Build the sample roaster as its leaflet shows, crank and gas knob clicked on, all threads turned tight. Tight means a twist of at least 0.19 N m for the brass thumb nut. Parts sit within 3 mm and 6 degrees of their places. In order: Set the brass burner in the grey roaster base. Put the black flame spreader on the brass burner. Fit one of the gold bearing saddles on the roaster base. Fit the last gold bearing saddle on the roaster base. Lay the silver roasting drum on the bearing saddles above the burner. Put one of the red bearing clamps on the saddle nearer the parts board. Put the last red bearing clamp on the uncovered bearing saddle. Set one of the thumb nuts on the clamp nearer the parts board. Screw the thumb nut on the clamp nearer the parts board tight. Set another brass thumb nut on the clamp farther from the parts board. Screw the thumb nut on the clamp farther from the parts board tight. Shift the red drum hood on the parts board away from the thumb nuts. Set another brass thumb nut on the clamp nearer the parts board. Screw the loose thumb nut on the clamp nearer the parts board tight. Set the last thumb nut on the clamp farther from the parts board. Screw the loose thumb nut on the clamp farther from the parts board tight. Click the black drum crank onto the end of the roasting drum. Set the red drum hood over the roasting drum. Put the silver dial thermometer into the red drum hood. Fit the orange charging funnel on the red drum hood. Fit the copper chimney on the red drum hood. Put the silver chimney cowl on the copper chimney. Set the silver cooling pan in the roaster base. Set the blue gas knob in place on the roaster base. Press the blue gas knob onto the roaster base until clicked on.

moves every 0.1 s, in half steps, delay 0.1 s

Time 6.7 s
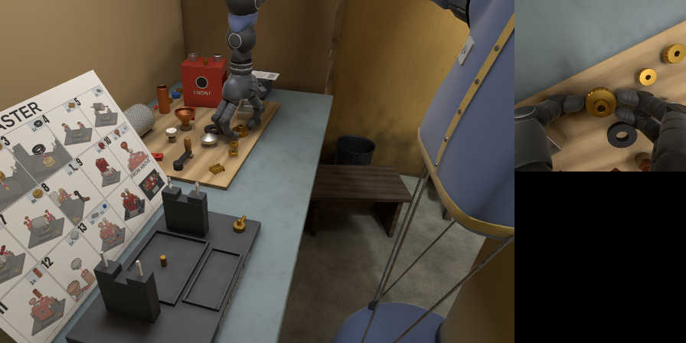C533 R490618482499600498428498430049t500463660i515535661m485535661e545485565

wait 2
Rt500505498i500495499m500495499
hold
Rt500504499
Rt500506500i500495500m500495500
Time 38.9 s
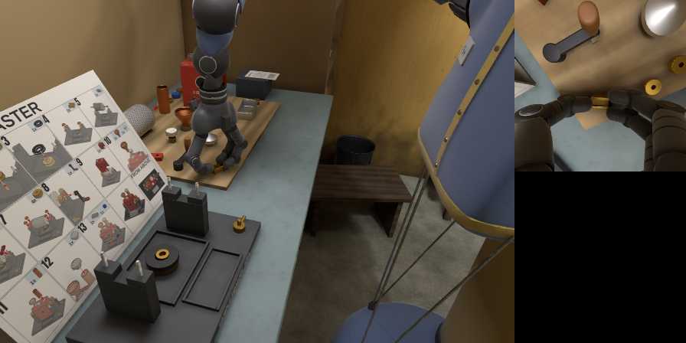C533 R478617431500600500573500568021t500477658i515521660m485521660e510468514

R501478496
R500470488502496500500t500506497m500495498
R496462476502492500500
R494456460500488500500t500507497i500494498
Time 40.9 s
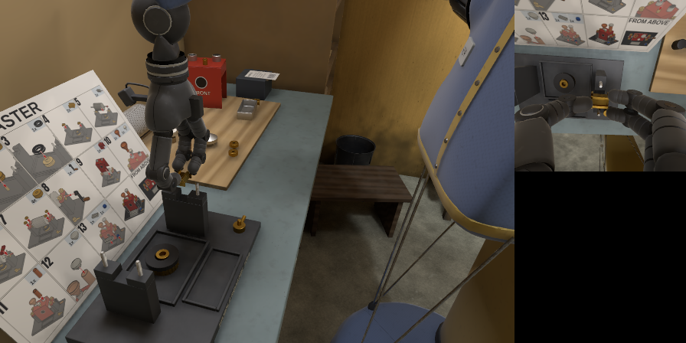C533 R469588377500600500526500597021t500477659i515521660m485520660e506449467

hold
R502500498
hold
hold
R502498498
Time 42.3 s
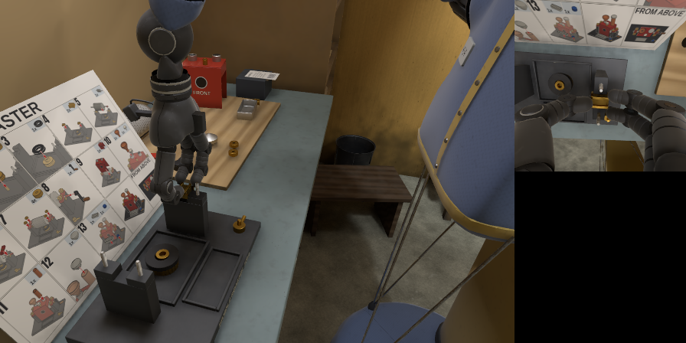C533 R470594377501600499526501597021t500477659i515521660m485520660e503453467

R502506498
R502506498
R502506498
R502506498
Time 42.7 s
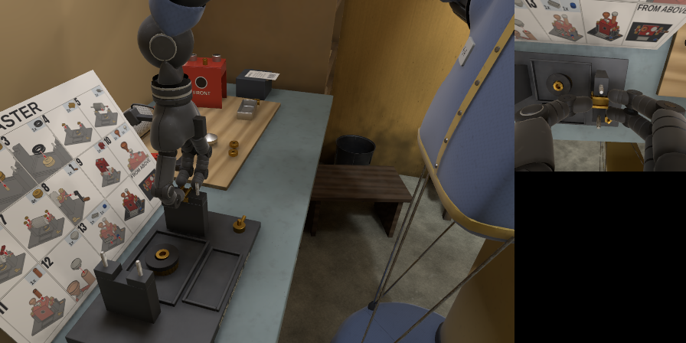C533 R470596377501600499526501597021t500477659i515521660m485520660e503455467

R502504498e497504494
Re499500492
R502498498e496508501
Re497510505
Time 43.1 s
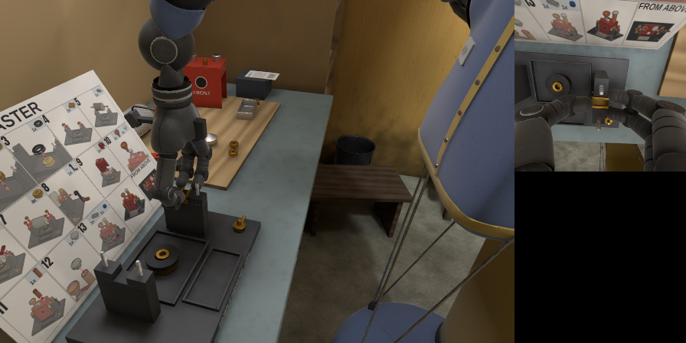C533 R470597377501600499526501597021t500477659i515521660m485521660e503454466

hold
hold
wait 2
Rt500505497i500495498m500496498
Rt500502499i500499499m500499499
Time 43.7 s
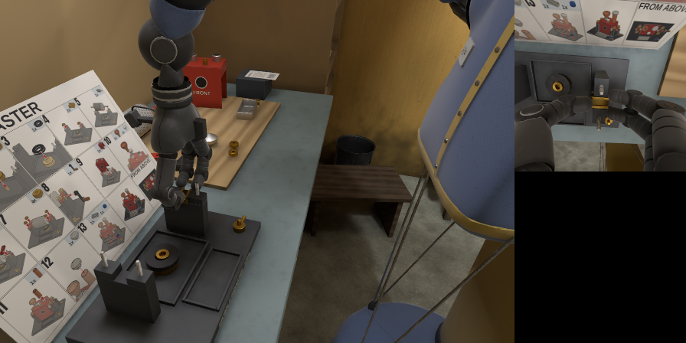C533 R470597377501600499526501597021t500477659i515521660m485521660e502455467

Rt500499500i500501500m500501500
Rt500497500i500503500m500503500
Rt500496500i500504500m500504500
Rt500495500i500505500m500505500
Rt500497500
Rt500499500
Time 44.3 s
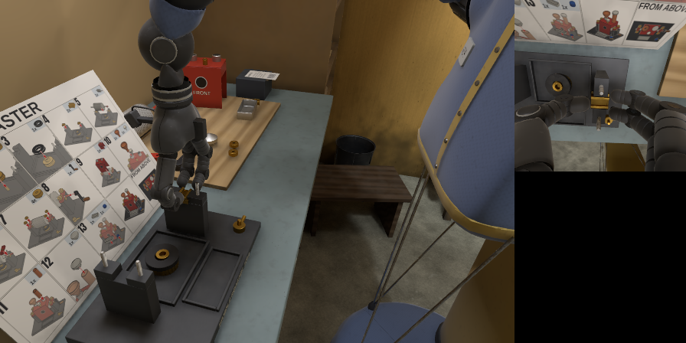C533 R470597377501600499526501597031t500472659i515526660m485526660e502455467

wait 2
R500496500
R500486500
R502474498
R502460498
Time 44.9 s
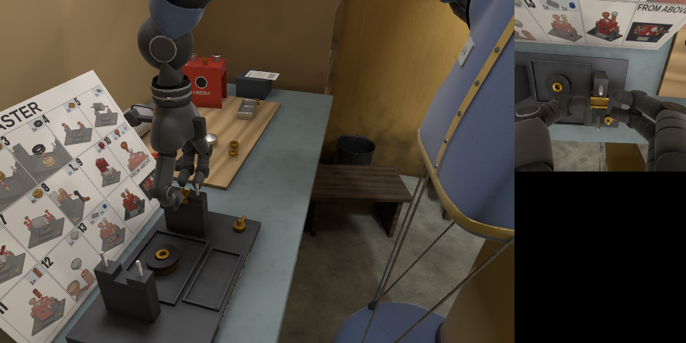C533 R469596377501600499526501597032t500472659i515526660m485526661e503454467

R502452502502502500500
R507452523502506500500
R511462547500512500500
R515480575500518500500
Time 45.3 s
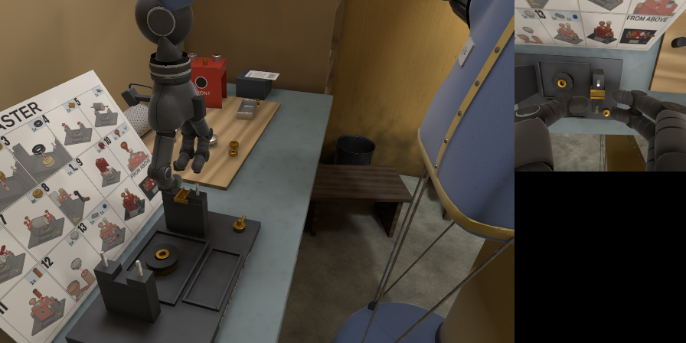C533 R470587379500600500528500596032t500472659i515526660m485526661e506449470

R520494594500522500500e519496586
R521500602500524500500e522500592
R523502602502524500500e524502592
R523504600502524500500e527506589
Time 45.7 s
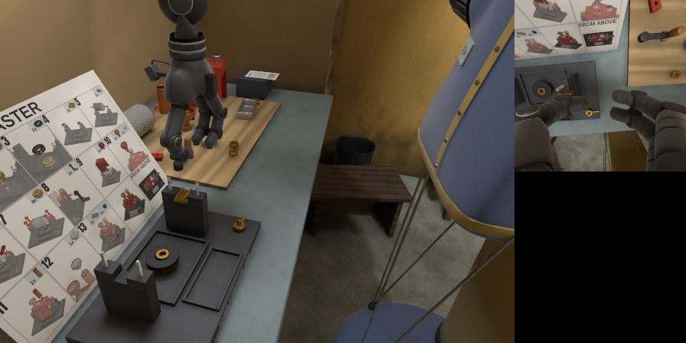C533 R473585398500600499543501590032t500472659i515526660m485526661e511447489

R521502598502524498500e531506588
R521502600502524498500e533508588
R521502600502524500500e537508588
R521504600502524500500e541510587
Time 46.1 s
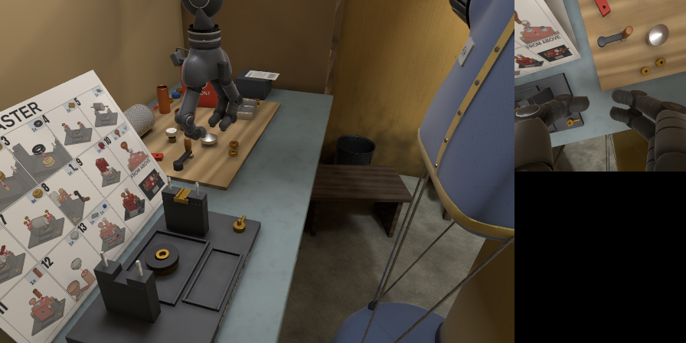C533 R478586421500600499559501581032t500472659i515526660m485526661e518448509

R521504598502524500500e545512584
R521502598502524500500e549512584
R521502600502524500500e553512583
R521502600502522500500e554514581
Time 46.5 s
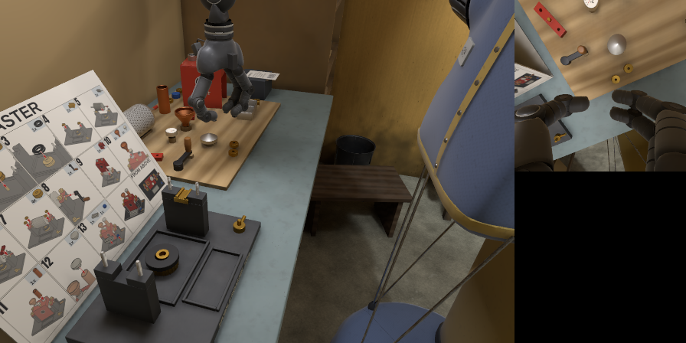C533 R482587443500600499572501569032t500472659i515526660m485526661e529450528

R523504598502522500500e556516579
R521502598502524500500e560518576
R521502600502524500500e563520574
R521502600502524500500e567520571
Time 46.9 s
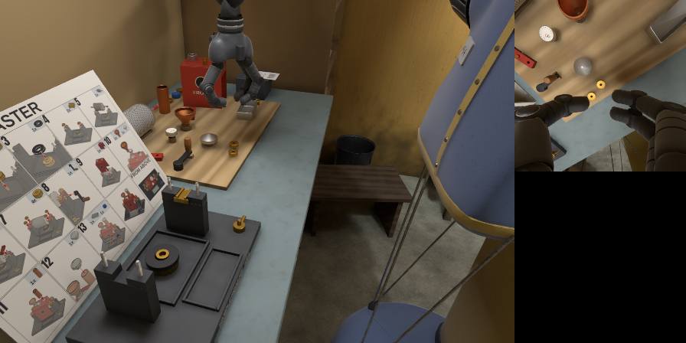C533 R486588465500600499583501555032t500472659i515526660m485526661e542453546

R521502598502524500500e567522567
R521502598502524500500e567534569
R519502598502524500500e568558577
R521504600502524500500e569560573
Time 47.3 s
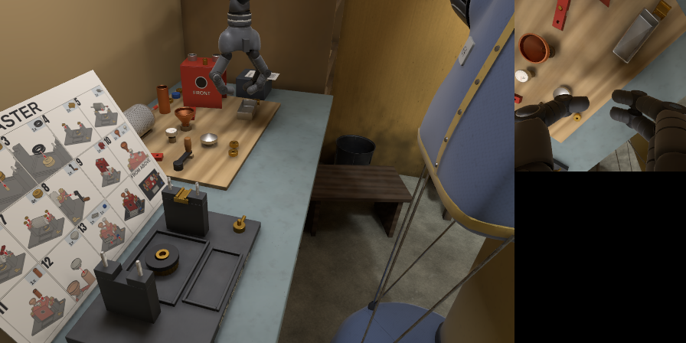C533 R491589491500600499593501537032t500472659i515527660m485526661e562461566

R521504600502524500500e572544560
R521500598502524500500e570532548
R521500598502524500500e569532542
R521502598504524499500e567534541
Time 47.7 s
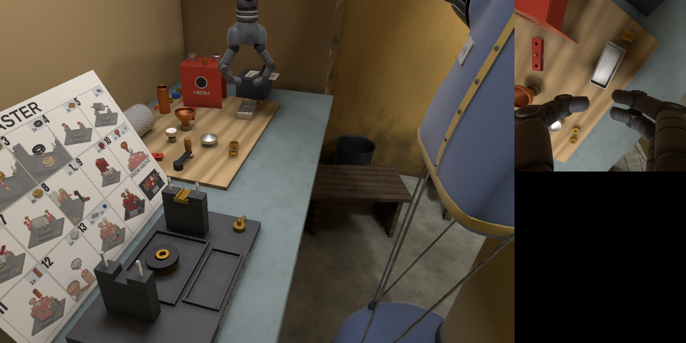C533 R494590510500600499598501522032t500472659i515527660m485526661e574468575

R519508598502522500500e564536537
R518522594502522500500
R516538583502520500500
R512554555504514499500
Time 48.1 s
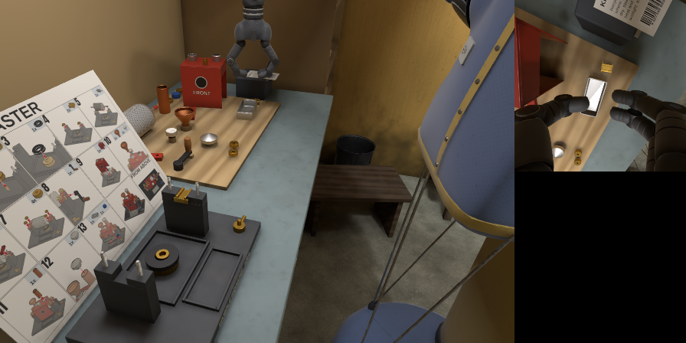C533 R498593532500600499600500504032t500472659i515527660m485526661e589476584

R506562527504508499500e505558519
R501554508
R502544502
R502532498
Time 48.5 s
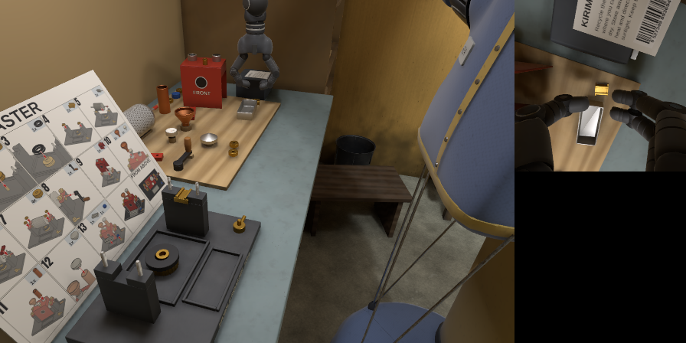C533 R500606541501600500600499497032t500472659i515527660m485526661e590486587

R504524497500500502500e503526508
R502510498e505524507
hold
hold
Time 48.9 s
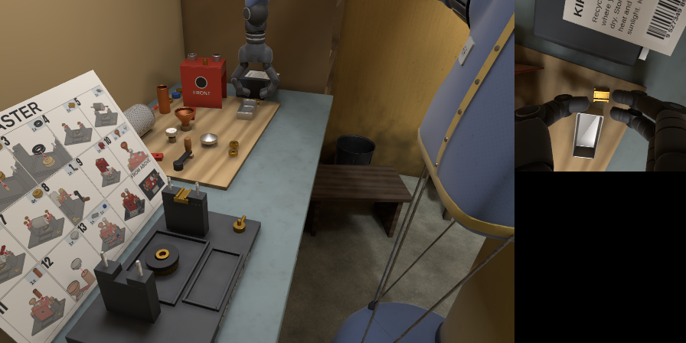C533 R500612541500600500600500497032t500472659i515527660m485526661e590490588

R501496496
hold
hold
hold
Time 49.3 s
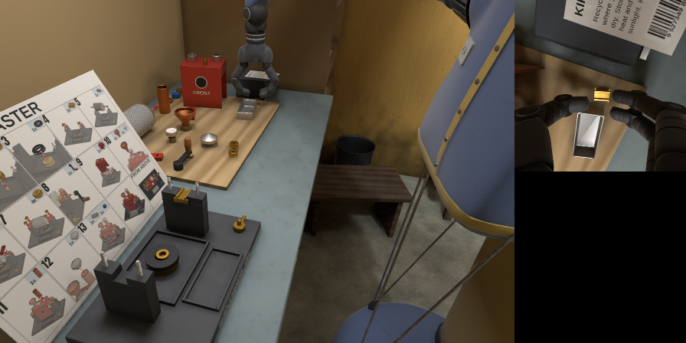C533 R500612541500600500600500497032t500472659i515527660m485526661e590490588

R499496496
hold
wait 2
R506504501
R508512503
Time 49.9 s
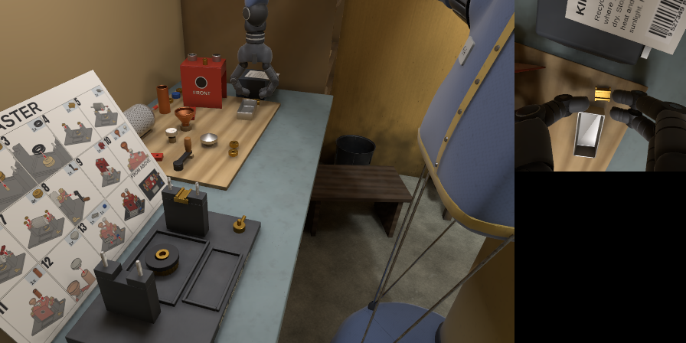C533 R500612541500600500600500497032t500472659i515527660m485526661e590490588

R508516501
R506514499e503524506
R502512498e501528506
R502510500e503524506
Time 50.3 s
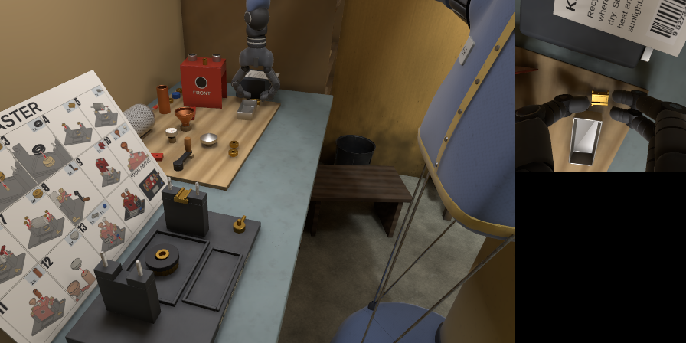C533 R501615541500600500600500497032t500472659i515527660m485526661e590493589

R502506500e503516504
R502504498
hold
hold
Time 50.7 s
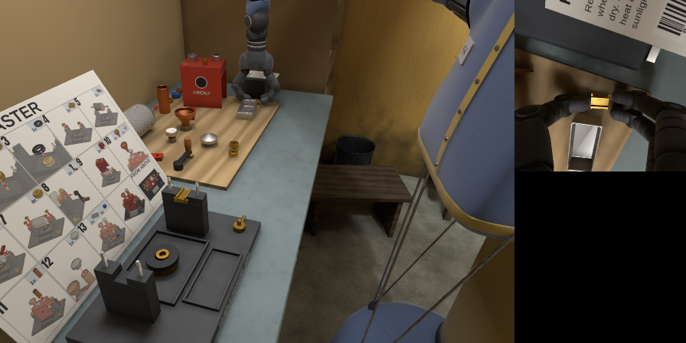C533 R501618541500600500600500497032t500472659i515527660m485526661e590496590

R502496498
hold
Rt500505500i500496500m500495500
Rt500506500i500495500
Rt500505500i500495500m500494500
Rt500503500i500495500m500494500
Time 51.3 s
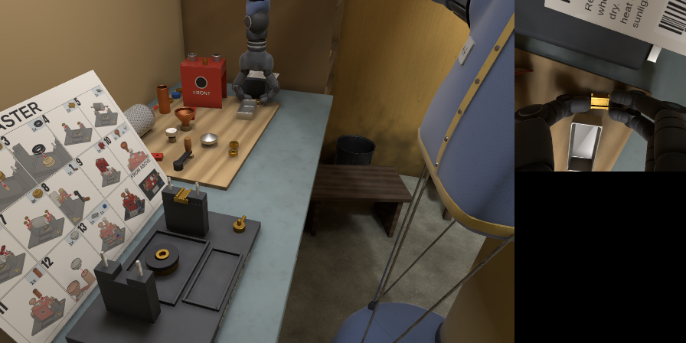C533 R501618541500600500600500497025t500476659i515524660m485523661e590496590

Rt500498500i500495500m500499500
Rt500499499i500499500m500499499
Rt500502498i500499499m500497498
Rt500505497i500498498m500496498
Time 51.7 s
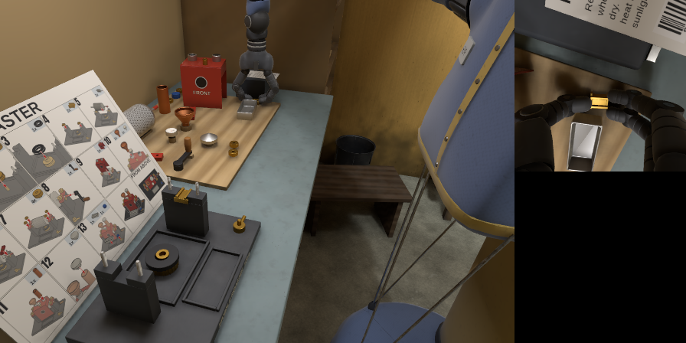C533 R501618541500600500600500497022t500476659i515520660m485520660e590496590

Rt500504498
R502496498t500505498i500496498m500495498
R502494498t500506497
R502492498m500494498
R502488498t500507497i500495498
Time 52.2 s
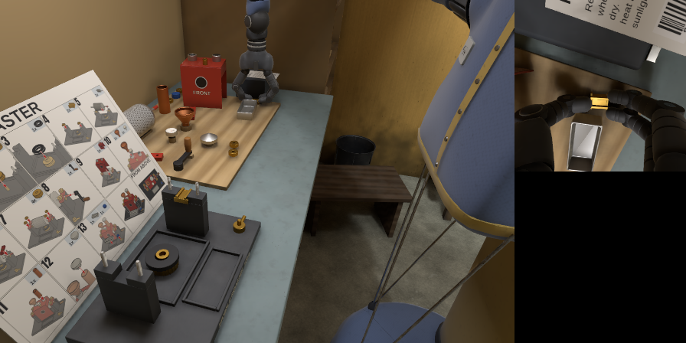C533 R501617541500600500600500497021t500476659i515520660m485520660e590496590

R502482498
R502472498t500508496i500494497m500493497
R502458498
R499446496
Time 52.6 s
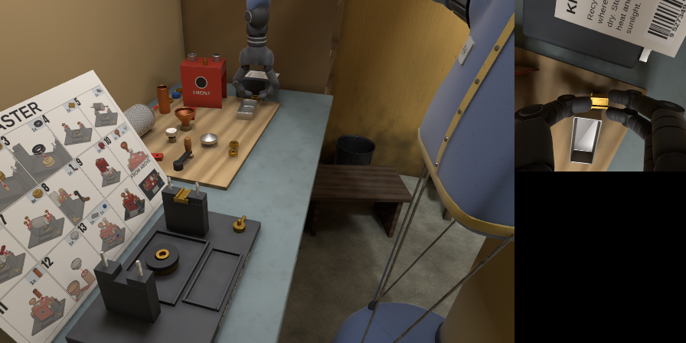C533 R501613541500600500600500497021t500476659i515520660m485520660e591495590

R499434492500498500500
R497424482500496500500e501472494
R494420460500494500500e486460486
R489422437502490498500
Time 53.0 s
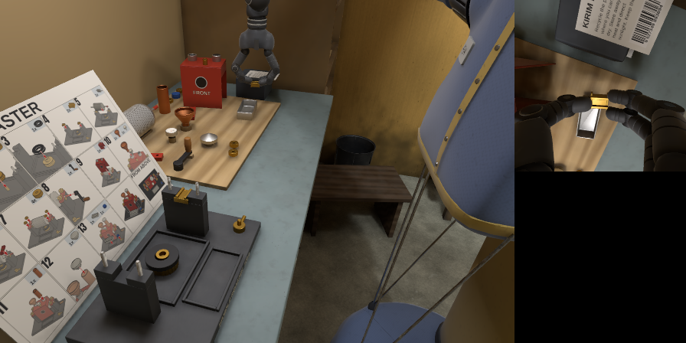C533 R500599539499600500600501499021t500476659i515520660m485520660e593491589

R484438417500486498500
R480456406500482500500
R481474400500482500500e435464467
R481484396500482498500e428464462
